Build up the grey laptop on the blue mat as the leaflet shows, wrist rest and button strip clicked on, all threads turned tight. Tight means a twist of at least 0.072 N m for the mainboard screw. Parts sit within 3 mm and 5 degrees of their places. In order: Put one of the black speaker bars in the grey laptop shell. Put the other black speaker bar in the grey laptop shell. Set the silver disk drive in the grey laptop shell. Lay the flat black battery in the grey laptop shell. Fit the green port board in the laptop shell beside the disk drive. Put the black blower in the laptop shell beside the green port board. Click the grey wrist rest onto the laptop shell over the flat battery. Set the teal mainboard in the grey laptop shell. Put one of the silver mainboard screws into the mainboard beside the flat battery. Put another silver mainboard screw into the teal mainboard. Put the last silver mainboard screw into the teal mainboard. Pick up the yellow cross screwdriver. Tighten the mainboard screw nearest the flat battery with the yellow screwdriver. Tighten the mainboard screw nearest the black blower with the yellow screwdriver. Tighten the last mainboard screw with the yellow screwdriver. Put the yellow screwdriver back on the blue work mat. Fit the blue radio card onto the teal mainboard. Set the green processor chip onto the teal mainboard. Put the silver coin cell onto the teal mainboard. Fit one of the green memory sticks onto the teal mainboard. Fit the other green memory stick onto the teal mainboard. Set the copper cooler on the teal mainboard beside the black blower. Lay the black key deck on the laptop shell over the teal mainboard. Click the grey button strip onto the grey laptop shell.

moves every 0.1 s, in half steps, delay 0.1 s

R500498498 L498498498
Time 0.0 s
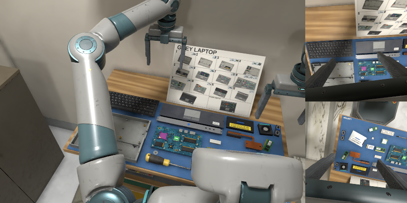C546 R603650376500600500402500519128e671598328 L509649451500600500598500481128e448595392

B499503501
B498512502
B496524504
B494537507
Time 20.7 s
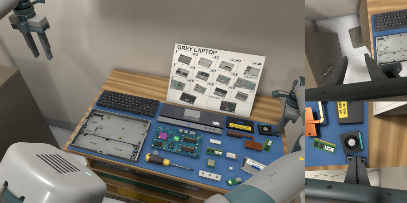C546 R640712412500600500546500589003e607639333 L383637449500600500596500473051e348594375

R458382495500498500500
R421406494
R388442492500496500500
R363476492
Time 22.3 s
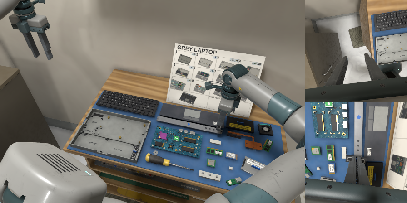C546 R566696408501600500540499592003e606628332 L383636449500600500596500473051e348594375

R349504492498496501500e450486573
R349504492499496503500
R349504492501496502500
R349504492501496502500
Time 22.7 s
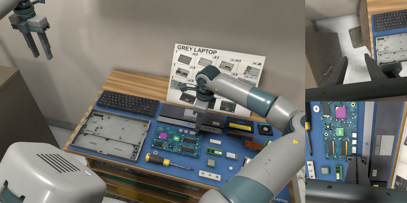C546 R543697407501600500538500593003e599626343 L383637449500600500596499473051e348594375

R349504492
R349504492498496501500e413488586
R349506492498496501500
R349506492
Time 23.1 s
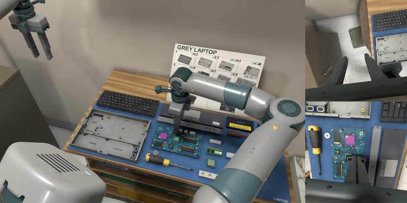C546 R519698406501600500536500593003e587624356 L383637449500600500596499473051e348594375

R349504492501496502500
R349504492501496502500
R349504492501496502500
R349504492501496502500e377494567
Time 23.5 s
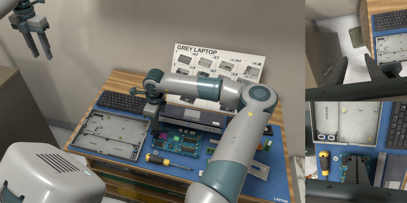C546 R495699405500600500534500594003e571623369 L383637449500600500596499473051e348594375

R351504491501496502500
R351504491501496502500
R351506491501496502500
R351506491501496502500
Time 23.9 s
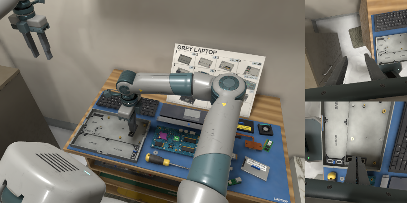C546 R471700404500600500532500595003e551622379 L383637449500600500596499473051e348594375

R352506492501496502500
R352504492501496502500
R352504492501496502500
R351504491501496502500
